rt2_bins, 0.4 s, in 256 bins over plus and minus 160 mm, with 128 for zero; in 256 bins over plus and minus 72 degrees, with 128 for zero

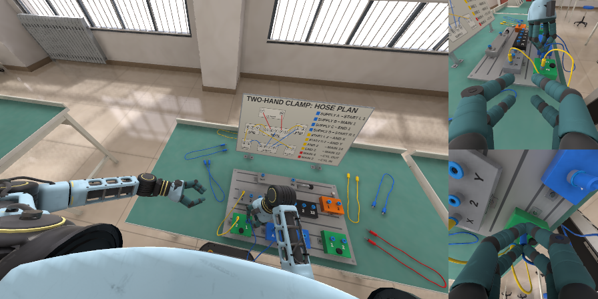R 286 -79 82, -14 25 -96, -86 -51 0, 0, tips 19 -1 131, 19 8 134, -19 6 132, -19 -7 132. L 321 152 137, 13 -90 -42, -99 -14 0, 22, tips 19 19 132, 19 -20 131, -19 -19 131, -19 19 131. Base. Camera 122 16 766, 58 11 -81, 18 -98 0

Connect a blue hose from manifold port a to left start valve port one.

0 128 128 125 128 128 128 255 128 132 124 128 124 122 128 124 123 128 132 123 128 128 128 128 128 128 204 128 128 128 128 128 128 128 128 128 128 128 128 128 128 128
